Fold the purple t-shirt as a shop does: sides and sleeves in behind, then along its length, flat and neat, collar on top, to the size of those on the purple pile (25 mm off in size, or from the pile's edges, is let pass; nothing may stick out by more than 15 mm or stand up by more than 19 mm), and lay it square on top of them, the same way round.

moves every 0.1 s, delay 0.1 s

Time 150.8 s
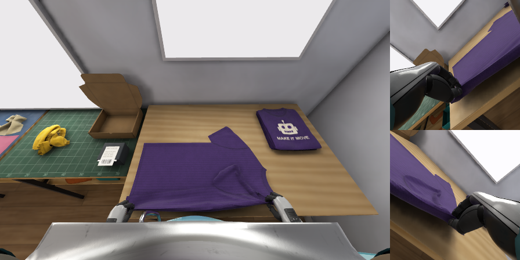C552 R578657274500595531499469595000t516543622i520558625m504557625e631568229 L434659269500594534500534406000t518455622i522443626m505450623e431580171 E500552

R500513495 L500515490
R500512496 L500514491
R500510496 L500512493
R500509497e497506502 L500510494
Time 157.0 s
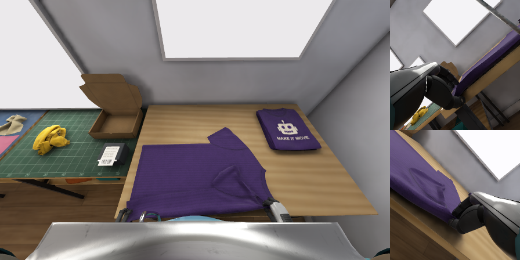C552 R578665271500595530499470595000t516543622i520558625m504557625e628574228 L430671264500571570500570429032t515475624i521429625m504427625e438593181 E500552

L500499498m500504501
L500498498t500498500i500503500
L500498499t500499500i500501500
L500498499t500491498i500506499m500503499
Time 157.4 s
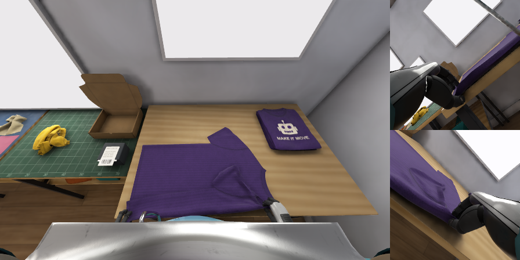C552 R578665271500595530499470595000t516543622i520558625m504557625e628574228 L430671264500571570500570429027t515474624i521433625m504431625e438593180 E500552

L500499499t499500500i500501500m500503499
L500499499t500498500i500501500
L500499499t501488497i500508498m500505499
L500499499t500498501i500503501m500504501
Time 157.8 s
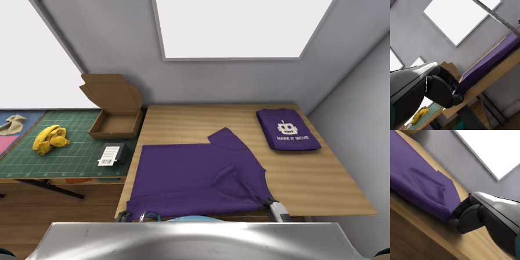C552 R578665271500595530499470595000t516543622i520558625m504557625e628574228 L430670263500571570500570429020t515470624i521435625m504434625e438592180 E500552

Lt500500501i500502501
L500499499t499502502i500501501m500504501
L500499499t500495499i500505499m500503499
Lt502478492i499515495m500508497
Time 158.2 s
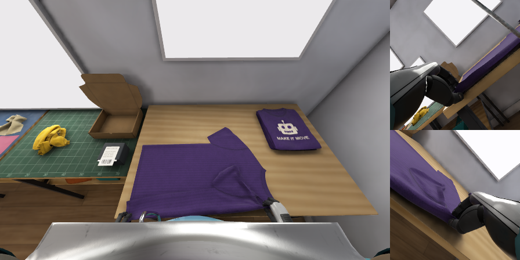C552 R578665271500595530499470595000t516543622i520558625m504557625e628574228 L430670263500571570500570429013t515467624i521440625m504439626e438592179 E500552

L500500499t500498500i500501500m500501500
Lt502488496i500507497m500505498
L500500499t504475488i499517492m501510496
Lt505467482i499523489m501513494
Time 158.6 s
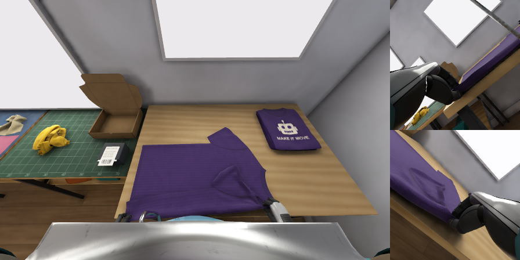C552 R578665271500595530499470595000t516543622i520558625m504557625e628574228 L430670262500571570500570429002t515460623i521444624m504442625e438591179 E500552

Lt505467481i500523488
hold
Lt505467481i500524488m501512494
hold
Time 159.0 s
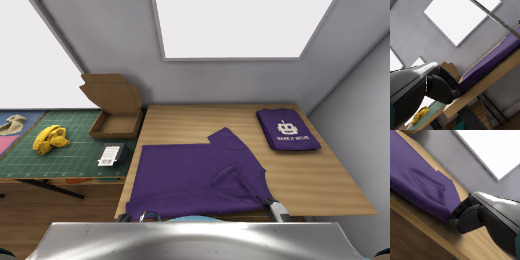C552 R578665271500595530499470595000t516543622i520558625m504557625e628574228 L430670262500571570500570429000t516459623i520444624m504445624e438591179 E500552

hold
Lt504466481
hold
Lm499512494
Li498525488
hold
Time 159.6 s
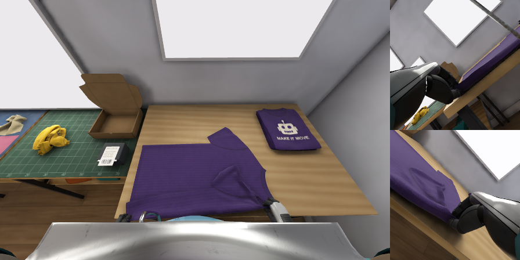C552 R578665271500595530499470595000t516543622i520558625m504557625e628574228 L430670262500571570500570429000t516459623i521444625m505445624e438591179 E500552

Li498525487m501512494
Lt504465480i497525487
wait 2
L500500499501500500500
L500500498503500500500
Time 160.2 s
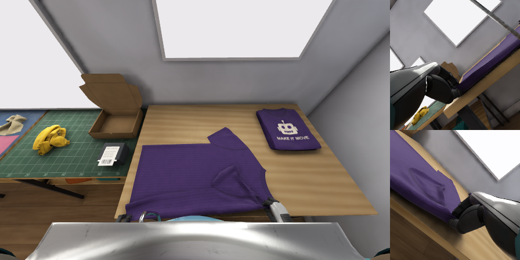C552 R578665271500595530499470595000t516543622i520558625m504557625e628574228 L430670262500571571500571429000t517459623i522445625m504448624e438591179 E500552

L500501496505500500500
L500502494507500500500
L500502494507500500500
L500502493507500500500i497526487
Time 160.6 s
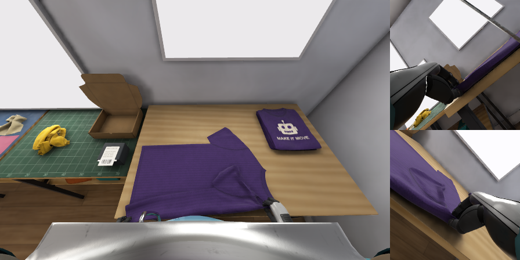C552 R578665271500595530499470595000t516543622i520558625m504557625e628574228 L430670261500565576500576435000t517459623i522445625m504448624e438593181 E500552

L500502493508500501500
L500503494508500501500m501511495
L500503494507500500500t504464480
L500503494507500500500
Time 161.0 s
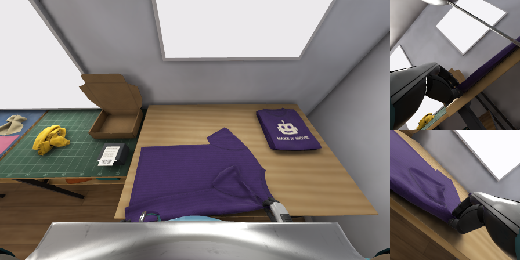C552 R578665271500595530499470595000t516543622i520558625m504557625e628574228 L430670258500556583500583444000t516459623i522445625m503448624e438597185 E500552

L500503495506500500500i497527486m502511494
Li497527486
L500501499501500500500t503472486i498521490m501508496
L500501499t500490496i498508496m499501499
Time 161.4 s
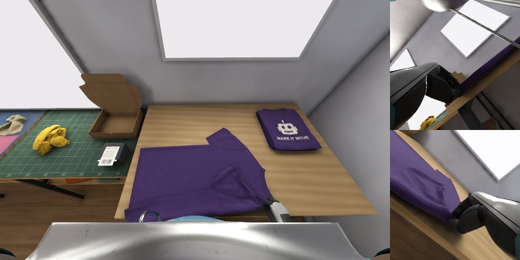C552 R578665271500595530499470595000t516543622i520558625m504557625e628574228 L430671257500550586500586450000t517459623i522445626m506448624e437601190 E500552

L500502499t498505501i499497500m498493501
Li500499500m499495501
L500502500t499511501i501494500m499490501
Lt499506500i501497500m500496500
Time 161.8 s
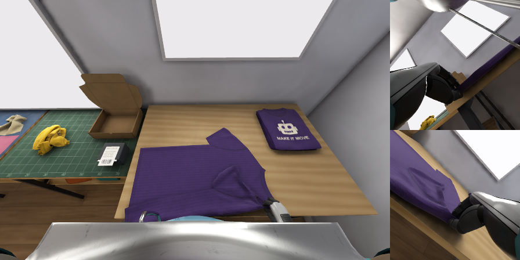C552 R578665271500595530499470595000t516543622i520558625m504557625e628574228 L430672256500550587500587450005t515463624i521443626m504443625e437601191 E500552

L500501500t500507500i500493500m500493500
L500501500t500501500i500498500m500499500
Lt500505500i500494500m500495500
L500502500t500502500i500498500m500498500
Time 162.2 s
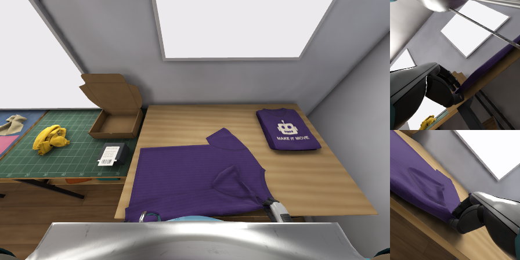C552 R578665271500595530499470595000t516543622i520558625m504557625e628574228 L430672256500550587500587450018t515470624i521437625m504437625e437602191 E500552

Lt500506500i500494500m500494500
L500502500t500502500i500498500m500498500
Lt500506500i500494500m500494500
L500501500t500502500i500498500m500498500
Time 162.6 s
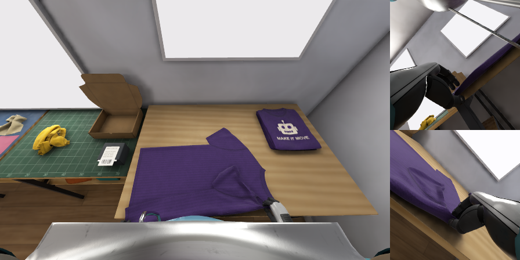C552 R578665271500595530499470595000t516543622i520558625m504557625e628574228 L430673256500550587500587450027t515474624i521432625m504432625e437602192 E500552

L500501500t500507500i500494500m500494500
L500502501
L501501502i500496500
L502500504
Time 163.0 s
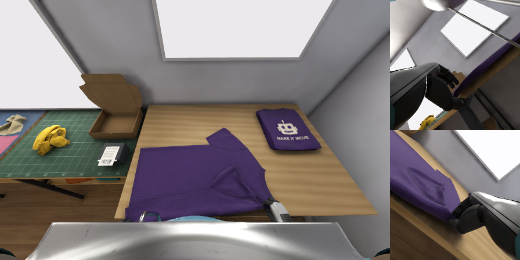C552 R578665271500595530499470595000t516543622i520558625m504557625e628574228 L430673257500550587500587450040t515480624i521426625m504426625e437603193 E500552

L504500506
L505500509
L504500510
L503500510
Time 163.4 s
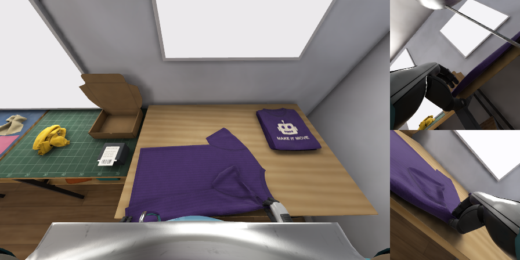C552 R578665271500595530499470595000t516543622i520558625m504557625e628574228 L431673259500550587500587450041t515481624i521425625m504425625e438603193 E500552

L503500509
L502500507
L501500504
hold
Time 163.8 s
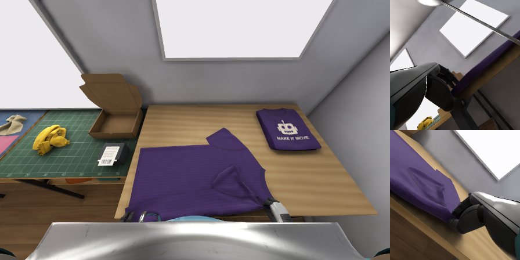C552 R578665271500595530499470595000t516543622i520558625m504557625e628574228 L432673263500550587500587450041t515481624i521425625m504425625e438604194 E500552

hold
hold
L500499499t501497500i500502500m500501500
L500498498t501491499i500505499m500503499
L500498498t501497500i500502500m500501500
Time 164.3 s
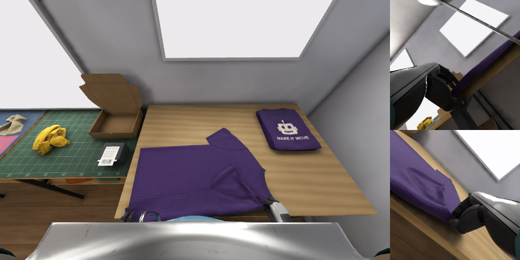C552 R578665271500595530499470595000t516543622i520558625m504557625e628574228 L432673263500550587500587450039t515480624i521426625m504426625e438604194 E500552

L500498498t501488498i499507499m500504499
L500497498t500501500i500501500m500501500
L500497498t500498500i500502500m500501500
L500498498t501488497i500509498m500505499
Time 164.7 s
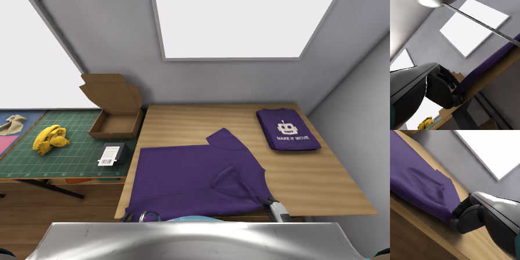C552 R578665271500595530499470595000t516543622i520558625m504557625e628574228 L432672262500550587500587450028t516473623i521431625m504429625e438603192 E500552

L500498499t499498501i500503501m500504501
L500498499t499501501i500502501m500504501
L500497499t499504502i500500501m500504501
Lt500495499i500504499m500502499
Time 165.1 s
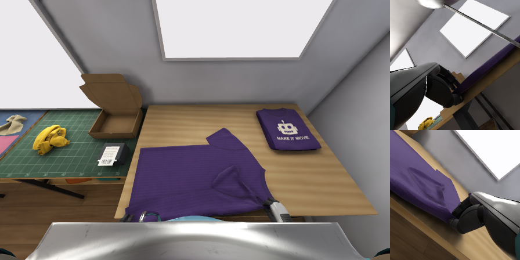C552 R578665271500595530499470595000t516543622i520558625m504557625e628574228 L432671261500550586500586450022t515470624i521435626m504433626e439602191 E500552

L500498499t501485496i500510497m500505498
L500498499t500501500i500501500m500501500
L500498499t501494498i500504499m500504499
L500499499t502483493i499511496m500508498
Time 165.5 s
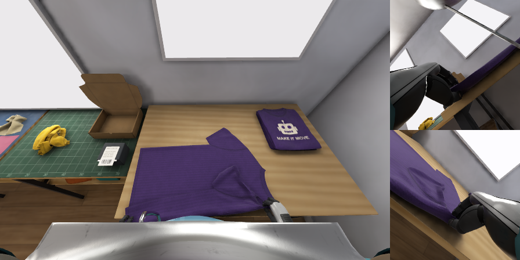C552 R578665271500595530499470595000t516543622i520558625m504557625e628574228 L432670261500550587500587450011t516464623i521440624m504437625e439601190 E500552

L500499499t504468484i499521490m501512495
L500498499t504472485i499520491m501511496
L500498498t504472485
Li497521490m500508497
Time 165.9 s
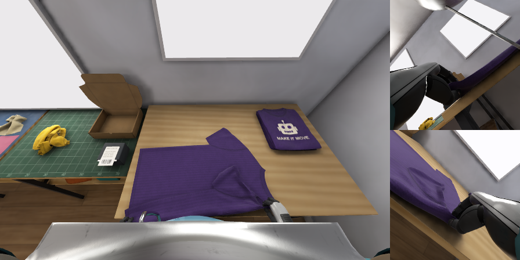C552 R578665271500595530499470595000t516543622i520558625m504557625e628574228 L432670261500550586500586450000t516457621i522443624m505444623e439601189 E500552

L500499499t504472485i499523490
L500499500t504471484m500509496
L500499500i497524489m500509496
L500499500t505470483i499525488m500510496
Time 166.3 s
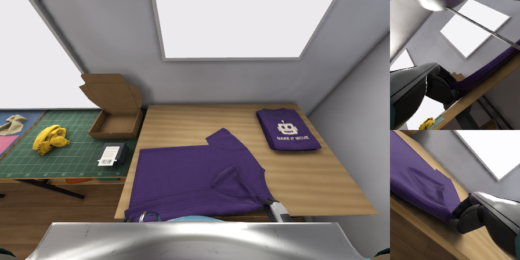C552 R578665271500595530499470595000t516543622i520558625m504557625e628574228 L432669260500550587500587450000t515457621i520443625m504445623e439600189 E500552

Lm501510496
Lt505469483i498525488
Lm501510495
Li497526487
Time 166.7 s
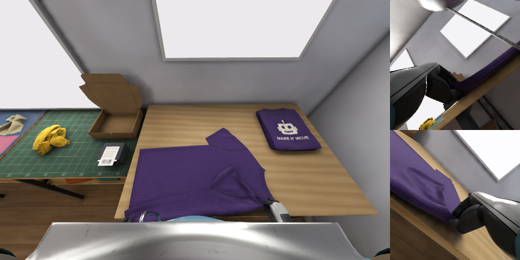C552 R578665271500595530499470595000t516543622i520558625m504557625e628574228 L432669260500550587500587450000t515456622i521443625m504446624e439600189 E500552

Lt505469482
Lt505468482
Lm502511495
Li497527487
Lt505468481
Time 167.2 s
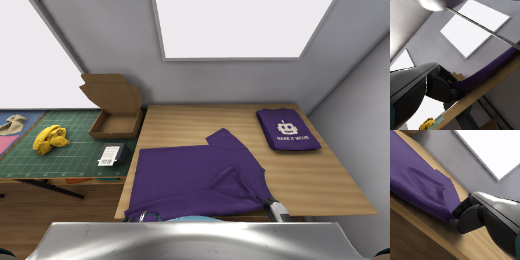C552 R578665271500595530499470595000t516543622i520558625m504557625e628574228 L432669260500550587500587450000t516456622i522443625m504446624e439600189 E500552

hold
Lt504467481i497528486m499512494
hold
hold
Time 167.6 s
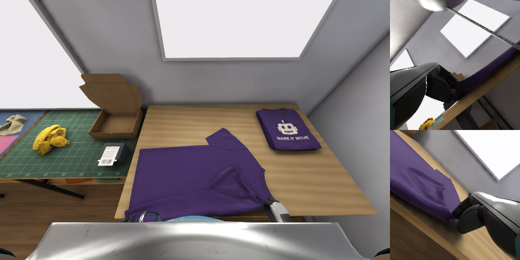C552 R578665271500595530499470595000t516543622i520558625m504557625e628574228 L432669260500550587500587450000t516457623i522443626m504447624e439600189 E500552

Lt505466480
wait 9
R500499500 L500499500499500500500
R500497500501500500500 L499497501498500500500
R500495501 L499496502496500500500e496492490
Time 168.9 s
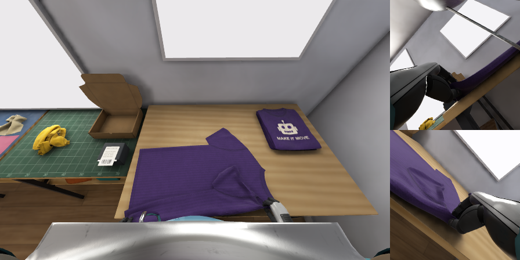C552 R578665271500595530499470595000t516543622i520558625m504557625e628574228 L432669260500551586500586449000t515457623i521444626m503447624e439600188 E500552

R500494501501500500500 L499494503495500500500e493489486
R500492502502500500500 L499491505493500500500e491484482
R500489503502500500500 L499488506491500500500e490481481
R500487503502500500500 L500486507490500500500e488479481
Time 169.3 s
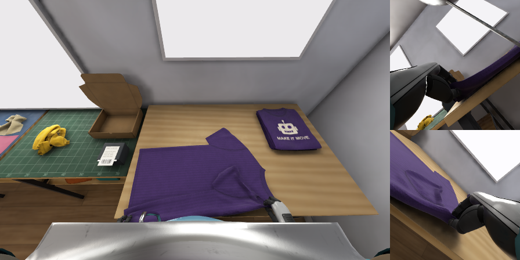C552 R578661271500595533499467595000t516543622i520558625m504557625e629572228 L432666262500558581500581442000t515457623i521444626m503447624e437595183 E500552

R500487503502500500500 L499486508490500500500e486479483
R500488503502500500500 L499486508490500500500e486481486
R501487504502500500500 L500486508490500500500e487482488
R501487504502500500500 L500486509490500500500
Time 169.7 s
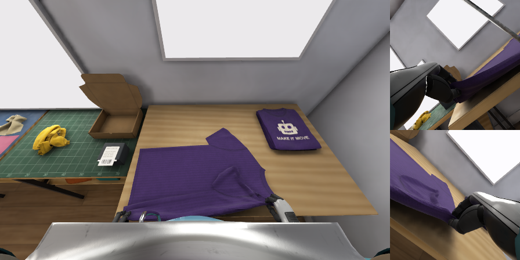C552 R578656273500594535499465594000t516543622i520558625m504557625e630570229 L432661265500570571500571430000t515457623i521444626m503447624e431587176 E500552

R500487503503500500500 L500486510490500500500
R500487503 L499486511490500500500
R500487504502500500500 L499486511491500500500
R500487504502500500500 L498485511491500500500
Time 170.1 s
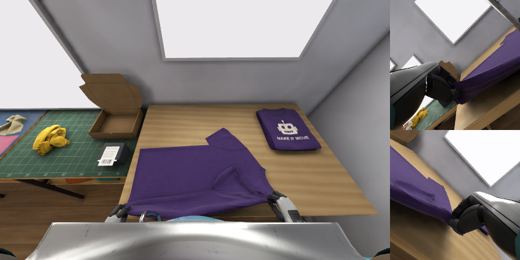C552 R578651274500593538499462593000t516543622i520558625m504557625e631566229 L432655269500580560500560420000t515457623i521444626m503447624e429581172 E500552

R500487504502500500500 L499485511491500500500
R501487503502500500500 L499485512491500500500
R501488503502500500500 L499487512492500500500
R500490503 L500489510493500500500
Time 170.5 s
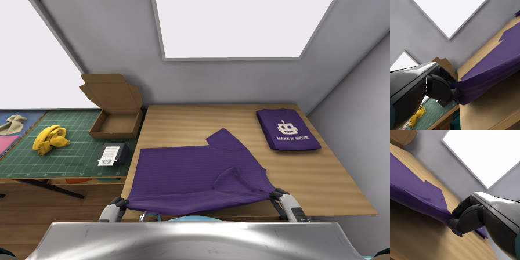C552 R578645276500591541499459591000t516543622i520558625m504557625e632563230 L431649273500587549500549413000t515457623i521444626m503447624e429578170 E500552

R500492503501500500500 L500491508495500500500
R500495502 L500493506497500500500
R500497501501500500500 L500496503498500500500
hold
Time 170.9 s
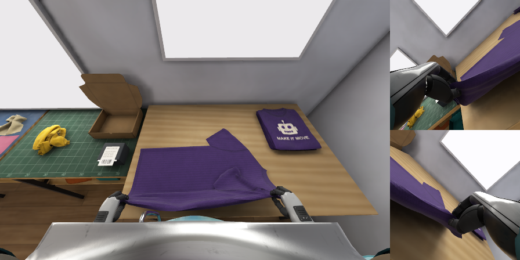C552 R578642277500591542499458591000t516543622i520558625m504557625e633561230 L431646276500590543500543410000t515457623i521444626m503447624e429579171 E500552

R500499500
hold
hold
hold
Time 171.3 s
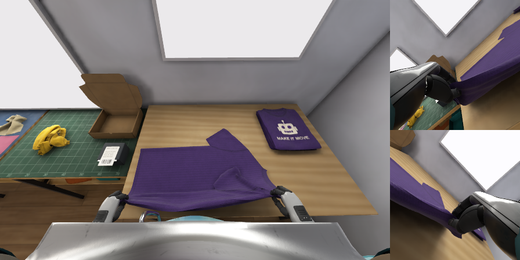C552 R578642277500591542499458591000t516543622i520558625m504557625e633561230 L431646276500591542500542409000t515457623i521444626m503447624e429579171 E500552

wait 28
R501498500 L499498501
R502497500 L498496501
R502496500 L497496501
R502496500 L497496501
R503496500 L497496501
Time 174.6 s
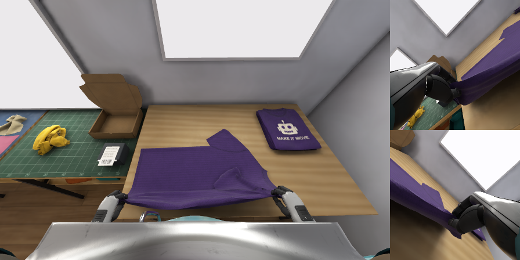C552 R579641277500591542499458591000t516543622i520558625m504557625e634560230 L431645277500591542500542409000t515457623i521444626m503447624e428579171 E500552

R503496500 L497496500
hold
hold
hold
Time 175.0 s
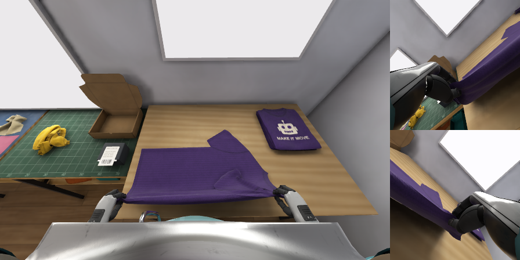C552 R580639277500591542499458591000t516543622i520558625m504557625e634558231 L430643277500591542500542409000t515457623i521444626m503447624e428578170 E500552

hold
hold
hold
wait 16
R500498500 L500498500
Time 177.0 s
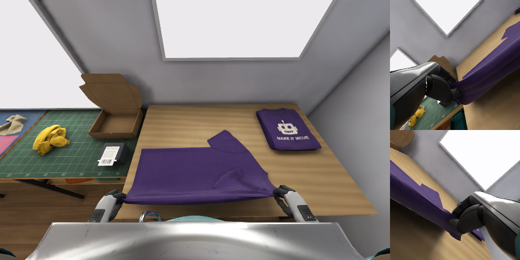C552 R580639277500591542499458591000t516543622i520558625m504557625e634558231 L430643277500591542500542409000t515457623i521444626m503447624e428578170 E500552

R500494500e500494498 L500494500e499495500
R500487500e500488496 L500488500e499490499
R500481499e500482496 L500482500e499485499
R500476499e501477496 L500476500e500481498
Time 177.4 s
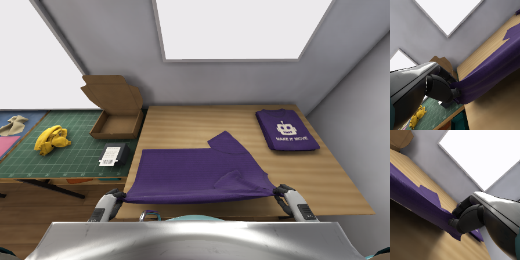C552 R579639278500591542499458591000t516543622i520558625m504557625e634558231 L430643277500591543500543409000t515457623i521444626m503447624e427579171 E500552

R501473500e501474496 L500472500e500479497
R501478500e500478496 L500477500e500481498
R500480500e500481497 L500480500e499482499
R500480500e500481497 L500480500e499482499
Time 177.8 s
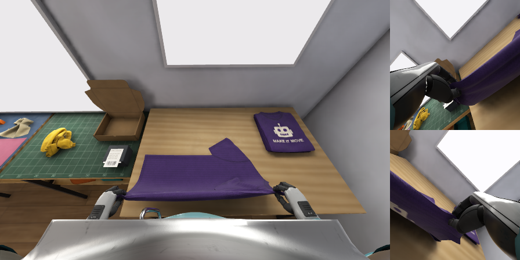C552 R580638280500591542499458591000t516543622i520558625m504557625e634557231 L430642279500591542500542409000t515457623i521444626m503447624e427580172 E500552

R500480500e500481497 L499480500e500483499
R500481500e500482497 L499482500e500483499
R500480500e500481497 L500481500e500483500
R500481500e500481497 L500481500e500482500
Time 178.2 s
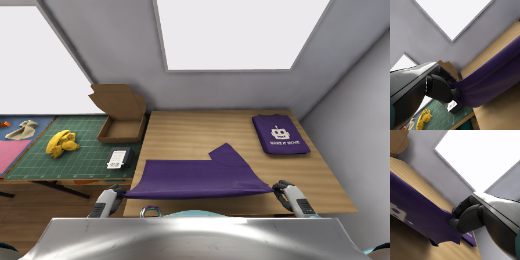C552 R580637281500591542499458591000t516543622i520558625m504557625e634558231 L430642281500591542500542409000t515457623i521444626m503447624e427581173 E500552

R500479500e500480497 L500479500e500481499
R500479500e500480497 L500479500e500481499
R500481500e500481497 L500481500e500482500
R500481500e500481498 L500481500e500481500
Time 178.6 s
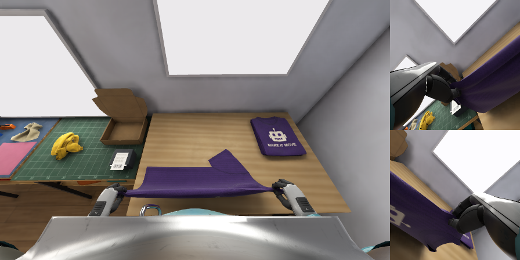C552 R579637282500591542499458591000t516543622i520558625m504557625e634558231 L430641282500591542500542409000t515457623i521444626m503447624e427582173 E500552

R500479500e500479497 L500479500e500480500
R501481500e499480496 L500481500e499480500
R500486500e498485495 L500486500e500483501
R500493500e499492496 L500493500
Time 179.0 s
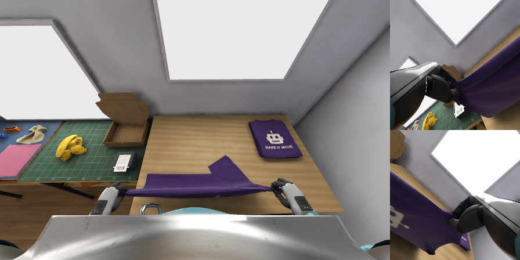C552 R580639283500591542499458591000t516543622i520558625m504557625e634559231 L430643283500591542500542409000t515457623i521444626m503447624e427583174 E500552

hold
hold
hold
hold
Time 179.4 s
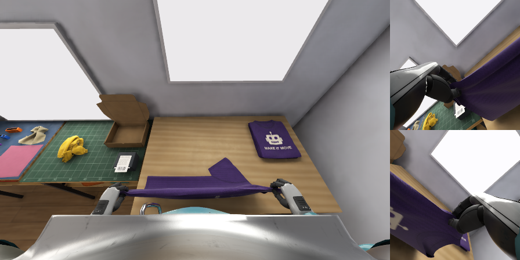C552 R580640283500591542499458591000t516543622i520558625m504557625e634559230 L430644283500591542500542409000t515457623i521444626m503447624e427582175 E500552

hold
R500499500
hold
hold
hold
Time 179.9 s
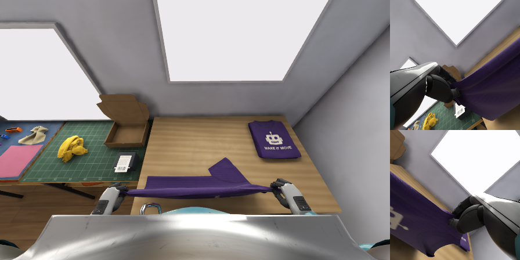C552 R579640283500591542499458591000t516543622i520558625m504557625e634559230 L430644283500591542500542409000t515457623i521444626m503447624e427582175 E500552

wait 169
R500500501 L500500501499500500500
R500500503499500500500 L499500503498500500500
R500500507497500500500 L499500506497500500500
R500500510495500500500 L500500508495500500500
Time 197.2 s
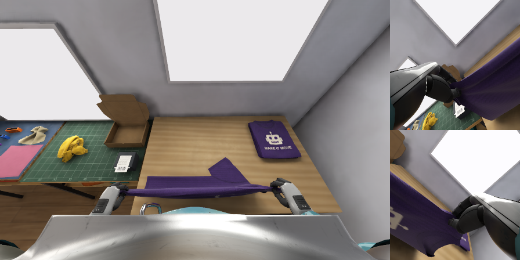C552 R580640284500591541499459591000t516543622i520558625m504557625e634559230 L430644284500591541500541409000t515457623i521444626m503447624e427583175 E500552

R500501513494500500500 L500501511494500500500
R500501515493500500500 L500502513493500500500
R500501516492501500500 L500502513492500500500
R500501516492501500500i500473487 L500501513492500500500e489515517
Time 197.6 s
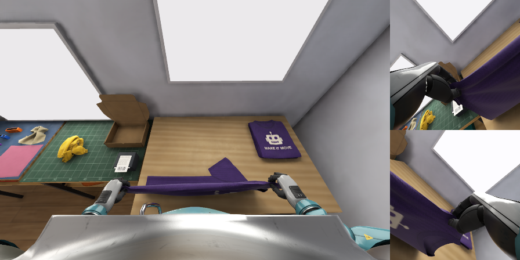C552 R580640290500595532499468595000t516543622i520558625m504557625e634558232 L430645288500595532500532405000t515457623i521444626m503447624e426588179 E500552

R500501517493500500500 L500501514492500500500
R500501517493500500500 L499501514492500500500
R500501517492500500500t504533481 L500501514492500500500
R500501516492500500500 L500501513492500500500
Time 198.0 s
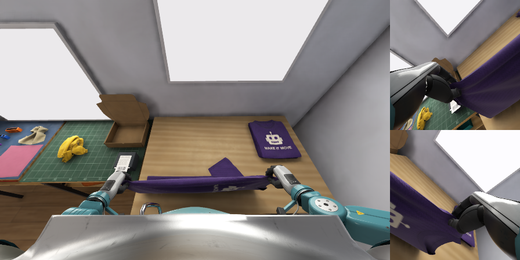C552 R580641296500598521500479598000t516543622i520558625m504556625e634558235 L430645294500598521500521402000t515457623i521444626m503447624e422595187 E500552

R501501516493500500500 L500502513492500500500
R501501516493500500500 L499502513493500500500
R500501514493500500500 L499502512494500500500
R500501512494500500500 L500501510494500500500
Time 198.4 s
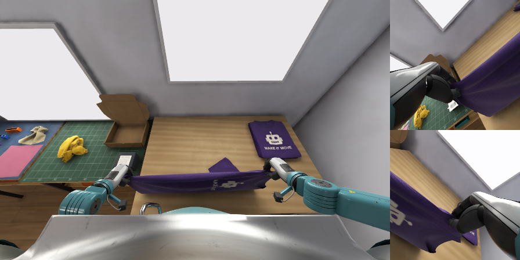C552 R580642303500599511500489599000t516543622i520558625m504556625e633560237 L430646299500599511500511401000t515457623i521444626m503447624e419601197 E500552

R500501508 L500500507496500500500
R500500505498500500500 L500500504498500500500
L500500501499500500500
hold
